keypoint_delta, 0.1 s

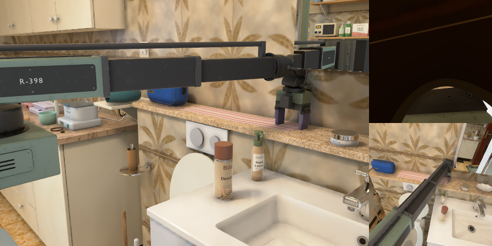R 342 259 1088, -1 100 1, 64 2 -77, 76. Base. Camera 1287, 0 23 97, 100 1 0

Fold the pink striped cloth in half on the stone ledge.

R501500500506500494494500507
